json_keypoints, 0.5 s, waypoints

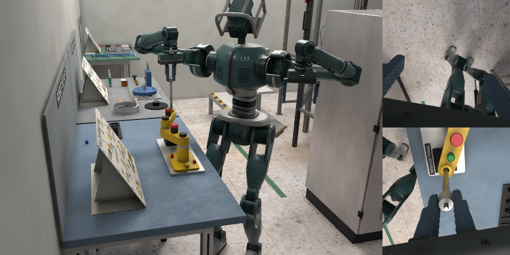R 361 -210 1192, 0 0 -100, 78 -62 0, 19. L 311 390 1168, 0 0 -100, 34 -94 0, 110. Base. Camera 1828 779 1608, -80 -48 -35, -51 86 0
{"right": {"points": [360.6, -209.8, 1311.7, 345.5, -197.6, 1191.8, 375.8, -221.5, 1191.7]}, "left": {"points": [310.9, 391.0, 1288.3, 332.9, 329.3, 1168.6, 288.9, 451.6, 1168.1]}, "base": [0.0, 0.0, 0.000]}

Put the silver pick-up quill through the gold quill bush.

{"right": {"points": [358.4, -208.1, 1231.1, 350.3, -201.3, 1111.1, 366.4, -214.0, 1111.1]}, "left": {"points": [311.0, 390.7, 1288.5, 333.0, 329.0, 1168.8, 289.0, 451.4, 1168.3]}, "base": [0.1, 0.1, 0.000]}
